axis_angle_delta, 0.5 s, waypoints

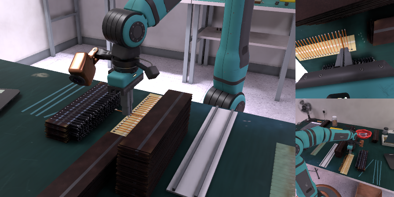R 536 -208 67, -1 0 -100, 100 -5 -1, 2. Camera 1165 100 470, -82 -33 -47, -37 93 1

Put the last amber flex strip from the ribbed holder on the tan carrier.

position: 2.4 0.3 -5.0; rotation: -0.30 -0.73 -0.62 0.8; gripper: 0.0
